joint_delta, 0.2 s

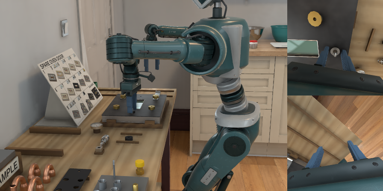R joints 74 67 -69 109 -94 97 67, 425 -330 127, 1 0 -100, -44 -90 -1, 70. L joints 101 49 -114 128 86 -74 -100, 343 174 67, 0 1 -100, -2 100 1, 36. Torso joints 392. Base. Camera -225 1559 558, 33 -90 -28, -94 -34 -2

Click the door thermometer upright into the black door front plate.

L523514517492535479471500 B500500500
